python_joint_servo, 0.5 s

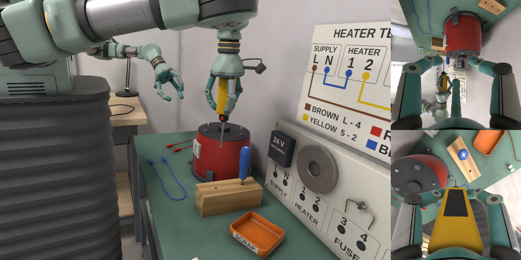R joints 106 38 -101 102 -112 105 11, 502 -189 302, 2 -1 -100, -95 -30 -1, 39, tips 0 -30 146, 23 16 146, -22 12 145. L joints 71 63 -75 118 -94 52 82, 476 152 267, 25 -73 -64, 71 59 -39, 58, tips 0 37 146, 32 -19 147, -32 -18 147. Torso joints 466. Base. Camera 149 -770 481, 39 85 -35, 92 -40 5
right.servo_j([1.851, 0.666, -1.760, 1.773, -1.955, 1.828, 0.201])
right.gripper.move(0.039)
right.move_thumb(0.000, -0.030, 0.146)
right.move_index(0.023, 0.016, 0.146)
right.move_middle(-0.022, 0.012, 0.145)
left.servo_j([1.240, 1.102, -1.313, 2.064, -1.635, 0.907, 1.425])
left.gripper.move(0.058)
left.move_thumb(0.000, 0.037, 0.146)
left.move_index(0.032, -0.019, 0.147)
left.move_middle(-0.032, -0.018, 0.147)
torso.move(0.466)
base.move(0.000, 0.000, 0.000)

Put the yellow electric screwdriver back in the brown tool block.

right.servo_j([1.790, 0.862, -1.872, 1.956, -2.007, 1.655, -0.391])
right.gripper.move(0.024)
right.move_thumb(0.001, 0.000, 0.131)
right.move_index(-0.011, -0.006, 0.122)
right.move_middle(0.012, -0.007, 0.122)
left.servo_j([1.238, 1.102, -1.313, 2.060, -1.632, 0.907, 1.421])
left.gripper.move(0.056)
left.move_thumb(0.000, 0.036, 0.146)
left.move_index(0.031, -0.018, 0.147)
left.move_middle(-0.031, -0.018, 0.147)
